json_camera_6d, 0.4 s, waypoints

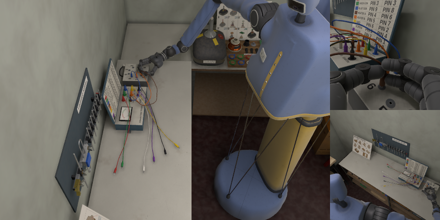R -163 -259 2294, -76 57 -31, -65 -65 40, 0, tips 0 -12 160, 15 4 158, -15 11 161. Base. Camera 2503, -2 -64 -77
{"arm": {"position": [-0.163, -0.259, 2.294], "rotation": [-0.028, -0.505, -0.863, -0.650, -0.646, 0.399], "gripper": 0.000, "thumb": [0.000, -0.012, 0.160], "index": [0.015, 0.004, 0.158], "middle": [-0.015, 0.011, 0.161]}, "base": [0.000, 0.000, 0.000]}

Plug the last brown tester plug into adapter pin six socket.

{"arm": {"position": [-0.162, -0.253, 2.301], "rotation": [-0.029, -0.504, -0.863, -0.650, -0.646, 0.399], "gripper": 0.001, "thumb": [0.000, 0.010, 0.144], "index": [0.015, -0.009, 0.150], "middle": [-0.015, -0.009, 0.149]}, "base": [0.000, 0.000, 0.000]}
